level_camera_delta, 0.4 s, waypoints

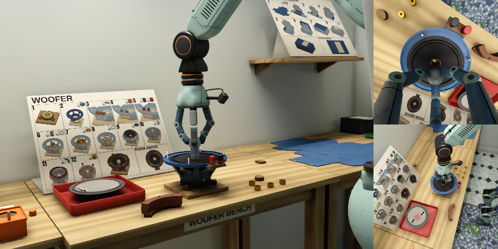R 15 182 1018, 1 100 1, -87 1 -49, 25, tips 0 -22 146, 17 10 146, -18 10 146. Base. Camera 321, 0 14 99, 100 3 0

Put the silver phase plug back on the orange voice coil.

R500503500500500500486t500509496i489493494m512493494 B500500500
